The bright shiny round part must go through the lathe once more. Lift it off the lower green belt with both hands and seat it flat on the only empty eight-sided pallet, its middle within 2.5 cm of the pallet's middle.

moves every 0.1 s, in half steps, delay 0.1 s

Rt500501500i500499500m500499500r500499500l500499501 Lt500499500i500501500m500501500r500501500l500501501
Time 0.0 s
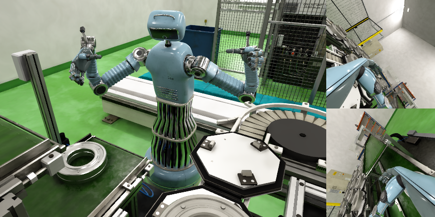C529 R420581485580495441448544426108t516523626i525655627m507655627r489656622l472656603e403638565 L572560465406487468466511594108t516477626i525345627m507345627r489344622l472344603e620640543

R501504498501500504500t500508502i500488500m500488500r500488500l501493503 L491500495503500499500t500492502i500512500m500512500r500512500l500508503
R501514496501500509500t500510502l500491503 L480498485505498497500t500490502l500509503
R500526494504502518500t500509501i500498500m500501500r500495500l500496501 L462500470508496494500t500489500i500511500m500511500r500511500
R499538489506504527500t500507502i500496501m500498500r500498500l500498500 L441502457509498492500t500493499i500505500m500505500l500504499
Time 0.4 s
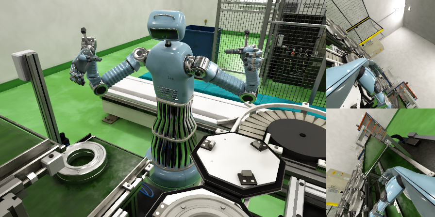C529 R420582485580498441447542427100t516529628i525645627m507646627r489646623l473649607e403638566 L570560463406488467466510594100t516471628i525355627m506354627r489354622l472352607e621637542

R501544485506502532500t500501500i500498500 L424506449508502490500
R501546485506502532500t500501498m500495500l500498500 L415510446506506489500
R502546488506502532500t500502499i500499500m500499500 L410514447501510490500t500497499
R501544490507500530500t500511500i500494501m500498500 L409516450499514489500t500499501i500503500m500502500
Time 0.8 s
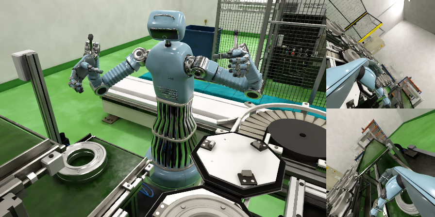C529 R420592482577518439437532429094t516532628i525643628m506644627r489644622l473647607e402640569 L555562452405497468468507595090t516465627i525359627m506359627r489358623l472356606e623626531

R501544490505500529500t500502501i500498500m500499500 L408522454497516491500t500500499i500501500m500501500
R501542490505500529500t500504500i500496500m500497500 L407524458495518490500t500497500i500503500m500502500e488462454
R499540491506500527500t500495498i500504499m500501500 L405528462493520489500t500492501i500505501m500502500e486460455
R498538493504500525500m500501500 L406530464493520489500t500499500i500498500m500499500e484462454
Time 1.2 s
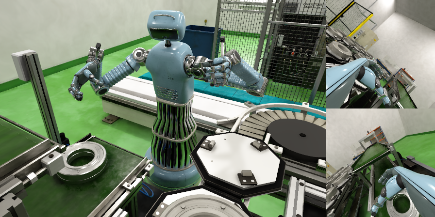C529 R420604479569541440430518431086t516538628i525639628m506642627r489644622l472647606e402642573 L531568441402505483483512598085t516463627i525362627m506361627r489358623l472356606e621618519

R501540492504498525500 L406534466492520491500e480462453
R501538492504498525500 L405536468492520491500e471462448
R500536494506498525500 L406538471491522489500
R500536494504498525500 L407542475491522489500
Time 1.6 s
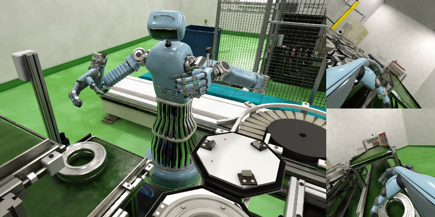C529 R419614477560555442428506431091t516535627i525643627m506644627r489644622l472647606e402644577 L510576434401512499501519598086t516462627i525359627m506360627r489358623l472356606e616609508

R497538495505498523500 L408546478493520489500
R499538496505498523500 L408546479493520489500
R499536496505498523500 L409548482491520489500
R500534494505496523500 L411550483491518489500
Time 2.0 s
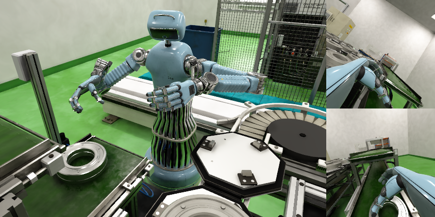C529 R419623476549568446429495430091t516535627i525643627m506644627r489644622l472647606e402645580 L489587429403521514519524595086t516462627i525359627m506360627r489358623l472356606e606603496

R499536496505496523500 L410554486491516489500
R499536497503496522500 L408556490493516489500
R499534497503496522500 L410556493494514487500
R499534496503496522500 L411556495494514487500
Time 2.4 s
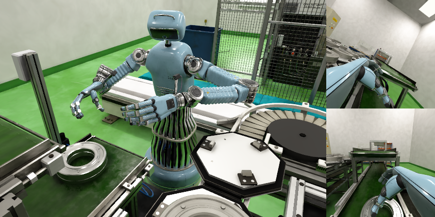C529 R418631475538577449433485427091t516535627i525643627m506644627r489644622l472647606e402647583 L470600427408530526534527590086t516462627i525359627m506360627r489358623l472356606e592607483

R499534496504496520500 L410560497494512487500
R499534497504494520500 L412562498494508487500
R498534499506494521500 L413562500494506487500
R498534499506496521500 L413562502496504486500
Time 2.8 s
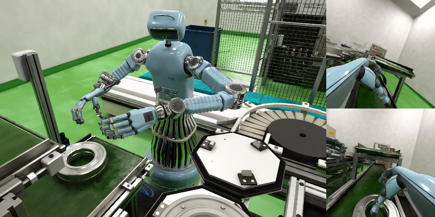C529 R417640474526584453439476424091t516535627i525643627m506644627r489644622l472647606e403648586 L451614426414540532544527586086t516462627i525359627m506360627r489358623l472356606e577610475

R497534497504496520500 L413564502496502486500
R496534499504494520500 L414564505496500486500
R498534499503494522500 L415566507499496485500e417528491
R498534499503494522500 L416566510499494485500e414532498
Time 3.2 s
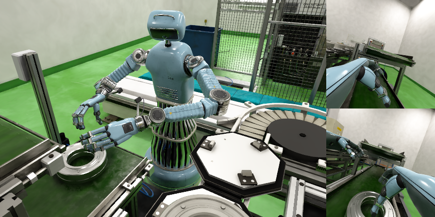C529 R416647474513589456447469421091t516535627i525643627m506644627r489644622l472647606e403649589 L432629426420550532548524584086t516462627i525359627m506360627r489358623l472356606e559615470

R498534499504494520500 L416568512499490485500e413542507
R497534501504492520500 L417568514501486485500
R497536501504492520500 L418570517501482484500
R497534501504494520500 L422570520501478484500
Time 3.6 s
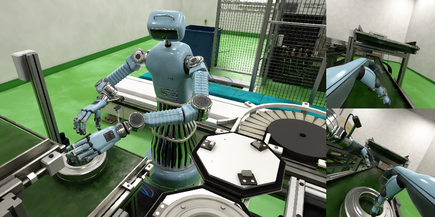C529 R414656474501591459457463418091t516535627i525643627m506644627r489644622l472647606e403651591 L415645427424559526544518588086t516462627i525359627m506360627r489358623l472356606e541623471

R497534501504494518500 L427568522501476484500
R497532501504492518500 L433564524503474484500e402528545
R499524502503494516500 L448550523503478486500e416514542
R499516502501496509500 L464534520501484490500e440508533
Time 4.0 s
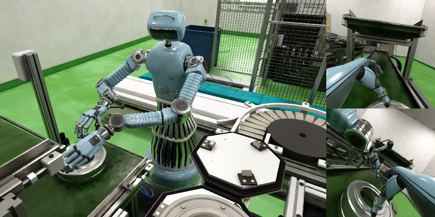C529 R413663474489592461467460415091t516535627i525643627m506644627r489644622l472647606e404652594 L400660431428568515530511595086t516462627i525359627m506360627r489358623l472356606e520631479

R500510500501498504500 L482518511501490496500
L494506506501496498500
L499500502
hold
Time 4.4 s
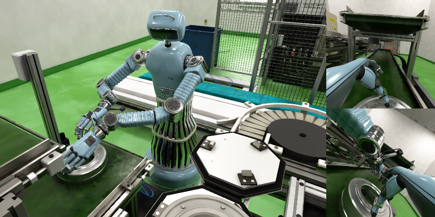C529 R413665474486591462469459414091t516535627i525643627m506644627r489644622l472647606e404652595 L396663432429570511524510597086t516462627i525359627m506360627r489358623l472356606e511633483

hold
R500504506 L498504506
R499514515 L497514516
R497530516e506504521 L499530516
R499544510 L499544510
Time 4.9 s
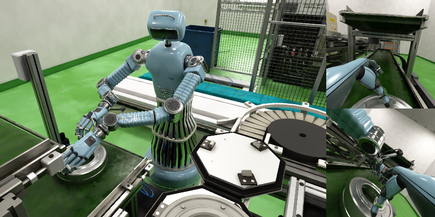C529 R413666475486591462469459414091t516535627i525643627m506644627r489644622l472647606e405653597 L396665434430570511524510596086t516462627i525359627m506360627r489358623l472356606e511634484

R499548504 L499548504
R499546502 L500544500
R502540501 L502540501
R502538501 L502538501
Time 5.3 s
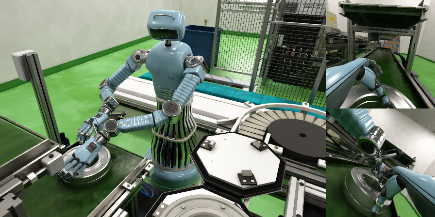C529 R412676477486591462469459414092t516535627i525643627m506644627r489644622l472647606e408656600 L396675435430570511525510596086t516462627i525359627m506360627r489358623l472356606e509638488

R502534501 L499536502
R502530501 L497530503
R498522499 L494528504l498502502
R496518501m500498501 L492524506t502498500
